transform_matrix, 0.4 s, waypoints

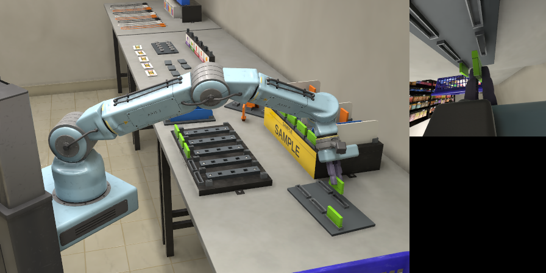R 490 -578 76, -24 -44 -87, 88 -47 0, 7. Base. Camera -619 -1114 765, 67 61 -42, 67 -74 -1
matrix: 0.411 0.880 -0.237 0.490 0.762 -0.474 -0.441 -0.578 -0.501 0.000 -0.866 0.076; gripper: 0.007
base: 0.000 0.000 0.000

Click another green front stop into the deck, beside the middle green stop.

matrix: 0.428 0.870 -0.246 0.446 0.752 -0.494 -0.437 -0.443 -0.501 0.002 -0.865 0.086; gripper: 0.000
